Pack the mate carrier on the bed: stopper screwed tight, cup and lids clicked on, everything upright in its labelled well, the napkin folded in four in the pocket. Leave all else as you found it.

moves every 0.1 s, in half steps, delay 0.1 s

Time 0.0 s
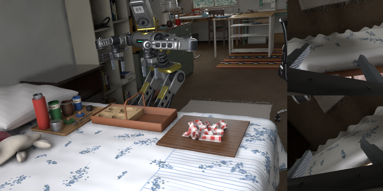C518 R448614765500600500563500422110e414571827 L504620711500600500563500422110e575576722

hold
B500500506
B500500521
B500500538
R503500499 L503500499 B500500551
B500500555
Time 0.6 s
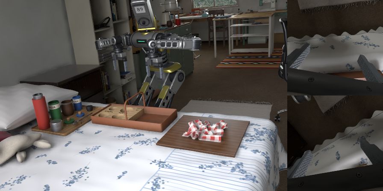C518 R455614759500600500569500427110e415571821 L515620711500600500569500427110e582576726

L502500501 B500500550
B500500537
B500500519
L498500499 B502500508
R497500501 L496500498 B508500512
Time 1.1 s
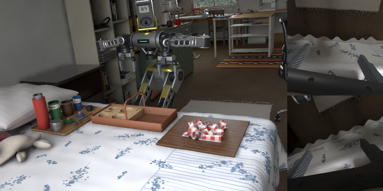C518 R467614751500600500578500438110e420571805 L533620712500600500578500438110e600576738

B516500524
R501500498 L501500498 B524501537
L502500501 B530501548
B535502557
R501500498 B539502564
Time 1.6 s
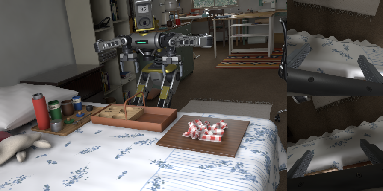C518 R473614734500600500587500451110e418571779 L545620705500600500587500451110e606576741

L503502499 B543503570
B545503574
B546503576
B546503575
B544503572
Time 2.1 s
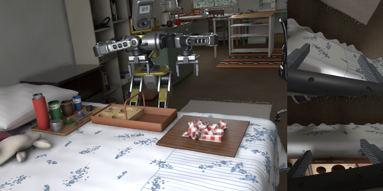C518 R492614704500600500597500477110e427571732 L569620697500600500597500477110e618576749

B541503568
B538503562
B533502554
B527501545
R499500502 L497498501 B521501535
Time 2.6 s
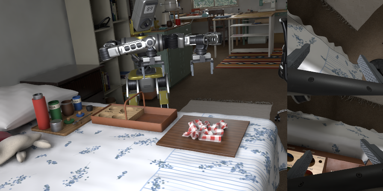C518 R511614686500600500600500498110e440571703 L588621695500600500600500498110e624576756

B514500523
R498500499 B507500510
L498498499
L500500500
B494502489
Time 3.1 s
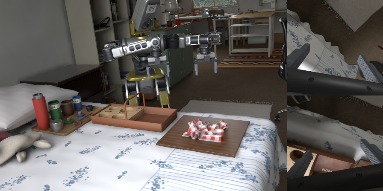C518 R517614682500600500600500504110e446571692 L593620695500600500600500504110e626576759

B489504481
hold
hold
R501502498
hold
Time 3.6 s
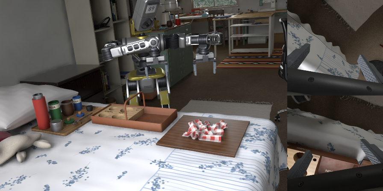C518 R514614684500600500600500501110e444571697 L591620695500600500600500500110e627576757

hold
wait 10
B499500499
B497500495
B495500492
B495500492
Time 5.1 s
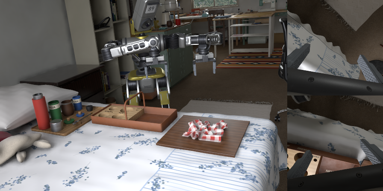C518 R513614685500600500600500499110e443571698 L590620695500600500600500499110e626576757

B500500500
hold
R503502499501502498500 L502502501
R501500503502506496500
R498498505504510495500e487496501 L498500499
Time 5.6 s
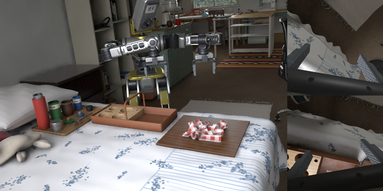C518 R514614685501600500600499498110e443571698 L590620695500600500600500499110e626576757

R496498505507514494500 L499500497
R498498505508518492500e482498501
R499498508509522491500e482494501
R498496510511528490500e475490502
R498494510515532487500e471496502
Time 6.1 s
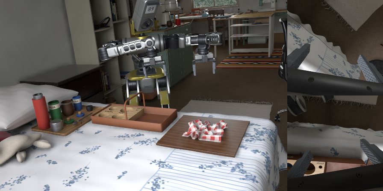C518 R513613687509599506598493481110e439570698 L590621695500600500600500499110e626576757

R497492512517534486500e468494503
R498490514520538485500e463492505
R498486514522544486500e464492506
R498482514526548485500e457492509
R500478515531552483500e456490511
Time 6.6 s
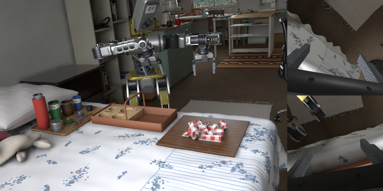C518 R512611691527595518582488444110e430568700 L590621695500600500600500499110e626576757

R500472515535554485500e455490513
R498468514540558485500e451492516
R497462512544562485500e448492518
R495456511549564483500e445496521
R497450507556566483500e446496524
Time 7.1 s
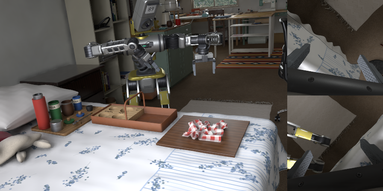C518 R512601694554579528538508408110e416565703 L590620695500600500600500499110e626576757

R495446502562566484500e446492528
R491440496566568484500e444494532
R487434490572568482500e445496535
R482432486577568480500e445496539
R477430477584566478500e446494544
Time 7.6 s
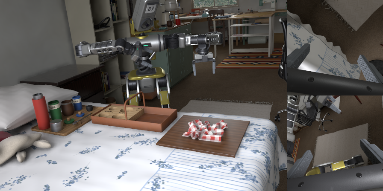C518 R509585694583550524484564425110e401564712 L590620695500600500600500499110e626575757

R470428469588564476500
R462430463592562471500
R451434458598560467500
R442440452600556463500
R433446448602554458500
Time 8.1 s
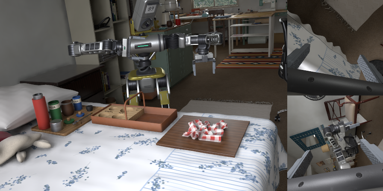C518 R497564682599511492491596526110e383564728 L590620695500600500600500499110e626576757

R422454448603550452500
R414466448602548447500
R408478450602546443500
R401488456598544437500
R393502461597544429500
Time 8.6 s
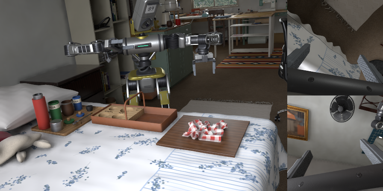C518 R475556669587493451548532581110e374565742 L590620695500600500600500499110e626576757

R383516463598548423500
R376530464591554424500e484516565
R381542467573556440500
R394546472555554465500
R407550483545550487500
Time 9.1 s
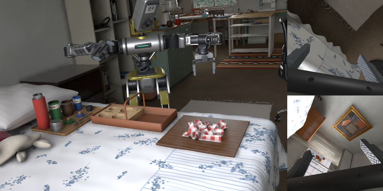C518 R443563659548505412569437535110e369570760 L590620695500600500600500499110e626576757

R419552495541542501500
R430554506541536507500
R435556519542532510500
R442556531543528511500
R450554539543522511500
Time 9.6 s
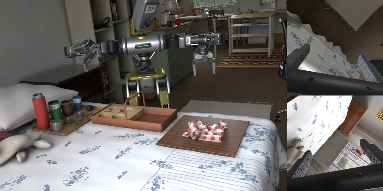C518 R420580662511546412574437476110e368570764 L590620695500600500600500499110e626576757

R457550547543518511500
R464548556542514510500
R469542559542510510500
R473536560540508509500
R479530563537506510500
